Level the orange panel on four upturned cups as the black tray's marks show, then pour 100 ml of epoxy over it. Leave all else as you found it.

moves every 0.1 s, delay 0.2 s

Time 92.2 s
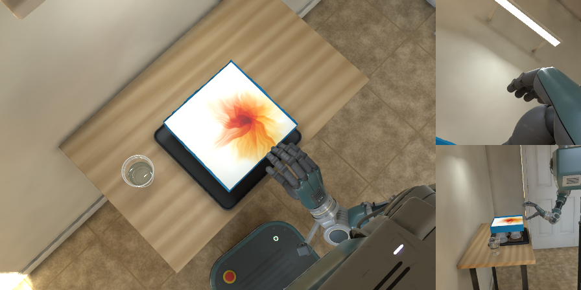C577 R532755296422510562506403523089t515495625i521599625m503599626r487600622l472600605e640739279

R451501486473490521500e461532486
R446505484471491518500
R443506483469495516500
R442505481467500514500
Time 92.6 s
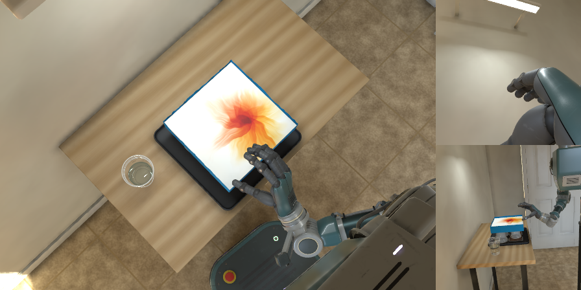C577 R511754290413505548529425559089t515495625i521599625m503599626r487600622l472600605e623753272

R442505481466504513500e441523453
R444506483467507512500e437515452
R450517490468507510500e443507458
R459532498469505508500e454502472
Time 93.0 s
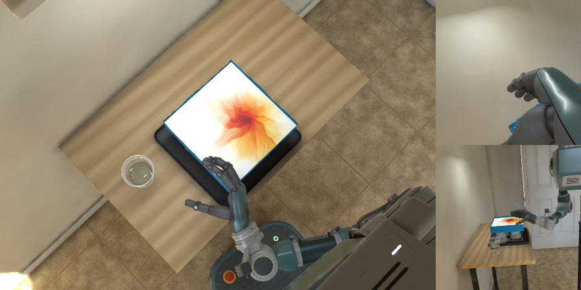C577 R490756283412509548541463583089t515495625i521599625m503599626r487600622l472600605e598763253

R472545507474501505500e472502500
R486550514480498501500e490503516
R497544517487496498500
R501531513492496497500
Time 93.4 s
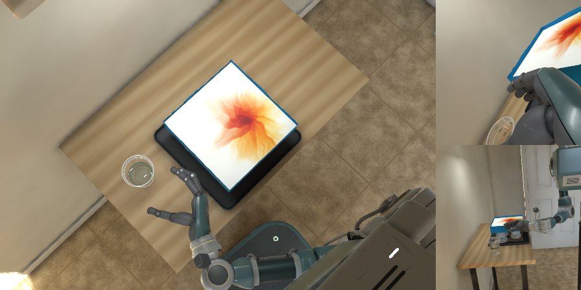C577 R474774284413520545547506588089t515495625i521599625m503599626r487600622l472600605e584764249

R502517506
R501506501499499499500
R500501499
hold
